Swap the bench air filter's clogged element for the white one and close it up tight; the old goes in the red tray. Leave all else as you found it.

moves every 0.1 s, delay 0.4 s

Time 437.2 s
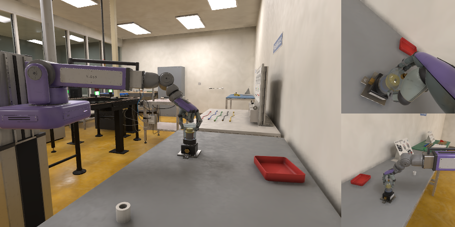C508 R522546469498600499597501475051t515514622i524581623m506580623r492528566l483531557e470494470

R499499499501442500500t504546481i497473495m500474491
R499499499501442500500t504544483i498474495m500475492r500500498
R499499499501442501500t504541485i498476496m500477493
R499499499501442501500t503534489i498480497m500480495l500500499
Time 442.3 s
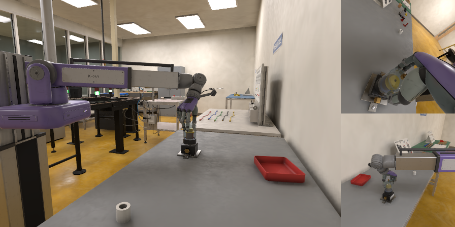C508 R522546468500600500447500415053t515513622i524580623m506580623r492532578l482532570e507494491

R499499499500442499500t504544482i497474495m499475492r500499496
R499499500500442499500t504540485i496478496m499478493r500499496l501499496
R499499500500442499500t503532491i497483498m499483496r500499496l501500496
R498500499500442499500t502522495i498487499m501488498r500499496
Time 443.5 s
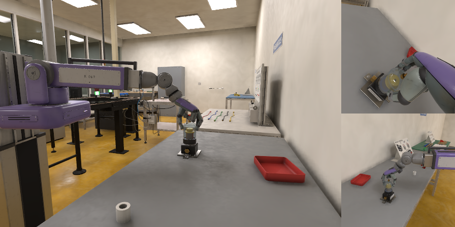C508 R522546468499600499600501503051t515514622i524580623m506580623r492529565l483530557e470494463

R499499499501442500500t504542485i497476496m500476493
R499499499501442501500t503538487i497478497m500479494
R499499499501442501500t502532490i498481497m500482495
R499499499501442501500t502525493i498485498m500486496
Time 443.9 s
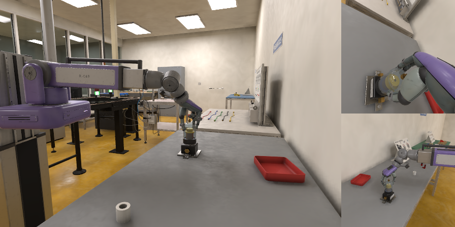C508 R522546469500600499569501573049t515515622i524579623m506579623r492529565l483531557e483494449

R499499499501445501500t501518496i498488499m500489498
R499499499501458501500t501514497i498491499m500491498
R499499499500473501500t500511498i499491500m501492499
R499499499500487501500t500515497i499489499m501489498
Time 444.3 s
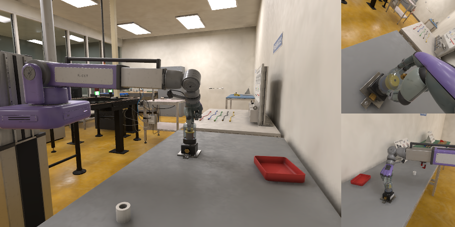C508 R522546469501600499497501600050t515515622i524579623m506580623r492529564l483531557e504494446

Rt501525493i498484498m500485496
Rt503538487i497477496m500478493l501500501
Rt503540486i497476496m500477493
Rt503537488i498479497m500479494l500500501
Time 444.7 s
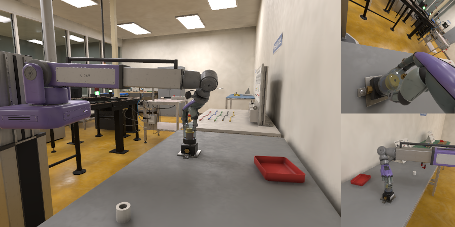C508 R522546469501600500448500585051t515514622i524580623m506580623r492529564l483531557e514494450

Rt501517497i499490499m500491498r500500499
Rt500499500i500501500m499500500r499500500l500500499
Rm500501500r499500500l501500500
R499499499500501500500t500499500r500500499
R499499499500505500500t500499500i499500500m501500500r501500500
R499499499500510500500t500498500i499501500m500501500
R499500499500525500500t501494499i499506500m500506500r500500502l500500502
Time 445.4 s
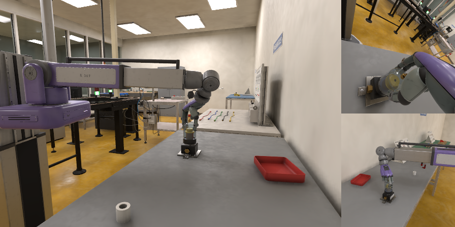C508 R522546468500600500447500585053t515513622i524581623m505581623r492529564l483531556e515494450

R499500500500543500500t500495500i499507500m500506500r499499505l500500505
R499499500500555500500t500497500r499501509l499501510
R499498500501559499500i500501500m500501500l499501507
R498498499501559499500r499502506l500501504
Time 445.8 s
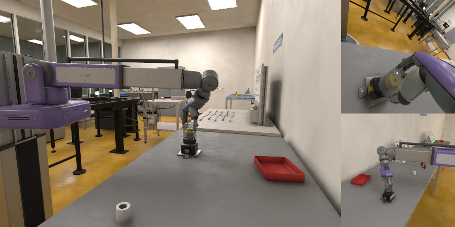C508 R522546468500600500461500592058t515511622i524583623m506583623r493529565l483531557e511494448

R498499500500560499500m500499500r499502504l500501502
R498499500500559499500r500501504l500501505
R499499500500559499500r500501503l500501505
R499499500500559499500
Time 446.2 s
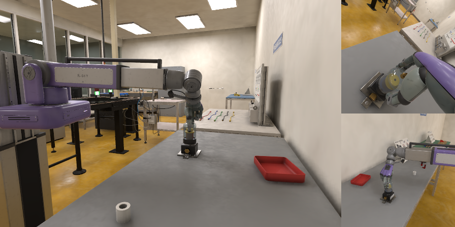C508 R522546468499600500536500593065t515507622i523588623m506588623r492530574l482531565e491494446

R499499500499559499500
R499499501499559499500l500500501
R499499501499559498500
R499499501498559499500
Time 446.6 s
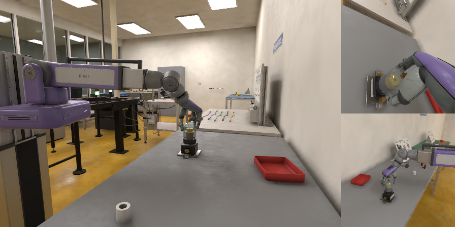C508 R522546468498600501593501538065t515507622i524587623m506587623r491531578l482532570e474494457

R500499500498559499500
R501498500498559500500
R500498499498559500500
R500499499499560500500
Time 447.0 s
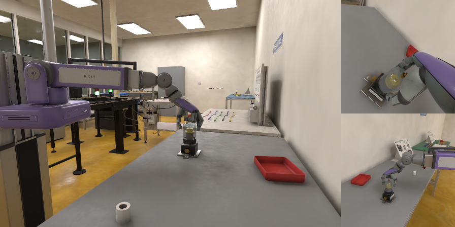C508 R522546468499600502591502460065t515508622i524587623m506587623r491532578l482532570e470494474

R500499500499560501500
R500499500499560501500
R500499500499558501500t500501500i500499500m500499500
R499499499500549501500t500504500i500496500m500496500
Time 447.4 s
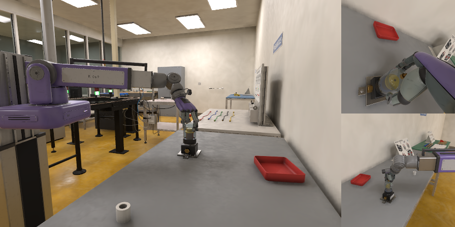C508 R522546468501600501534501406065t515508622i524587623m506587623r491532578l482532570e484494488

R499499499500536502500t500508500i500495500m500495500
R499499500500520502500i500495500m500495500
Rt500503500i500495500m500495500
R499499499t501496500i500495500m500495500
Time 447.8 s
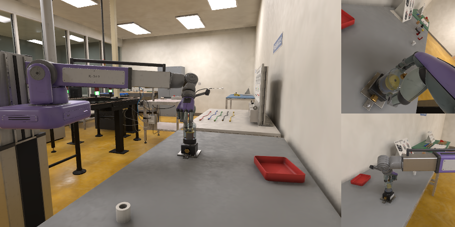C508 R522546468502600500459501409063t515508622i523586623m506586623r491532578l482532570e504494491

Rt502508499i500494500m500494499r500499498
R499499499500491500500t503528493i499486499m500486496r500499496l501499497
R499499500500480500500t504544485i498477497m500477493l502499496
R499499500500467500500t504544484i498475496m500476492r500499496
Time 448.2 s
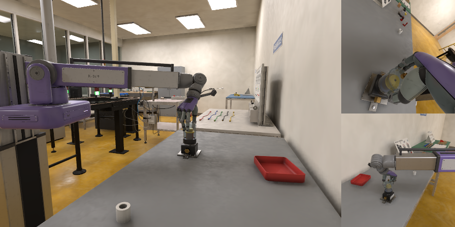C508 R522546468500600500444500417054t514512622i524581623m506581623r491532578l482532570e509494490

R499498499500457500500t504545482i497472495m499473491r500499496l502500496
R499498499500450499500r500499496l501499496
R499498499500449499500t504544483i497474495m499474492r500499496
R499498500500448499500t504540485i498477496m501478493r500499496l501499496
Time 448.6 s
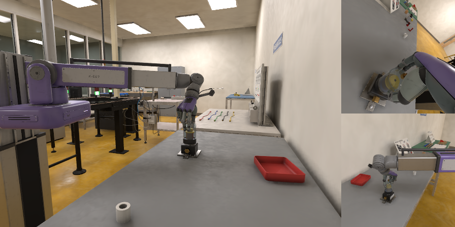C508 R522546468500600500465500406050t515515622i524579623m506580623r491531575l483531566e503494492

R498498500500448499500t502533490i499482497m501482495r500499496l501500496
R498498500500448499500t501524494i499486499m501487497r500499496
R498498499500448499500t501517496i499490499m500490498r500499496l500500498
R499498500500448499500t500512498i498492500m500492499r500500496l500500498
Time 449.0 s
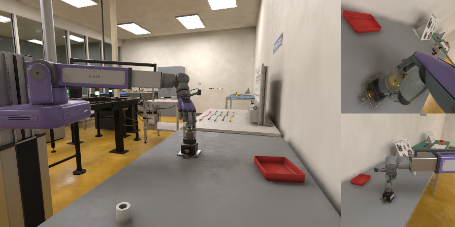C508 R522546468499600501533501406049t515514622i524579623m505579623r492529571l483530562e485494489

R499498499500448499500t500510498i499492499r500500496
R498498499501448499500t500514497i499489499m501489498l500501499
R498498498501449499500t501526493i498485498m500485496r500501498l500501501
R499498499501456499500t503537488i498480497m500479494r500501498
